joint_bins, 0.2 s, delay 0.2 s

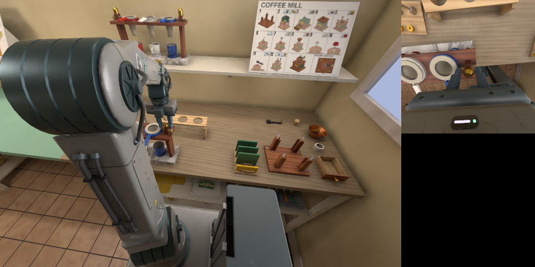R joints 71 5 -7 113 1 62 12, 142 -388 1091, 0 0 -100, -100 2 0, 34. Torso joints 520. Base. Head -83 46. Camera -67 70 1533, 8 -69 -72, -99 -12 0

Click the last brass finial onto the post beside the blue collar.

124 124 129 112 127 148 134 139 128 128 128 128 128 128
